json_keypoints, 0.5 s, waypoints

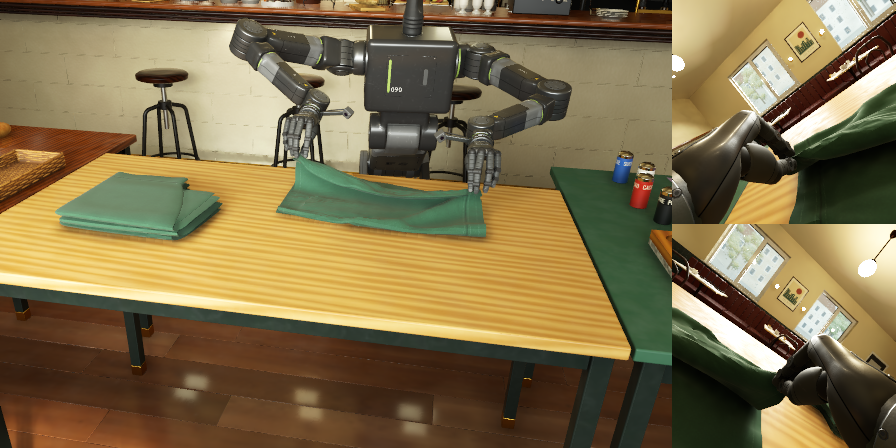R 604 -302 871, 67 -9 -74, 73 -11 67, 0, tips 12 45 123, 21 46 124, 1 53 128, -12 47 121, -28 49 109. L 743 108 847, 66 -9 -74, -74 10 -67, 0, tips 17 -37 125, 22 -53 126, 8 -50 127, -12 -47 122, -28 -49 109. Base. Camera 2035 -177 1339, -91 -2 -42, -4 100 2
{"right": {"points": [523.9, -291.2, 959.8, 596.6, -301.3, 864.4, 611.2, -303.5, 877.8], "thumb": [12.1, 45.0, 123.3], "index": [21.1, 45.5, 124.0], "middle": [0.9, 53.2, 128.2], "ring": [-12.5, 47.0, 121.2], "little": [-28.0, 49.3, 109.4]}, "left": {"points": [663.6, 119.1, 935.9, 735.8, 109.2, 840.0, 750.5, 107.2, 853.4], "thumb": [17.2, -37.3, 125.3], "index": [21.8, -52.7, 126.3], "middle": [8.4, -50.1, 126.9], "ring": [-12.4, -46.7, 122.0], "little": [-27.6, -49.1, 109.5]}, "base": [0.0, 0.0, 0.000]}

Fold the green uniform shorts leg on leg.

{"right": {"points": [483.4, -285.6, 934.8, 553.3, -295.8, 837.3, 568.3, -297.9, 850.4], "thumb": [19.3, 71.8, 109.0], "index": [18.8, 31.2, 116.7], "middle": [4.6, 39.0, 120.3], "ring": [-12.4, 47.3, 121.6], "little": [-27.7, 49.6, 109.4]}, "left": {"points": [642.2, 121.7, 924.1, 711.9, 112.3, 826.4, 727.0, 110.2, 839.4], "thumb": [18.6, -70.7, 109.4], "index": [19.1, -32.3, 116.9], "middle": [4.5, -39.6, 121.1], "ring": [-12.4, -46.8, 122.1], "little": [-27.8, -49.5, 109.4]}, "base": [0.1, 0.0, 0.000]}
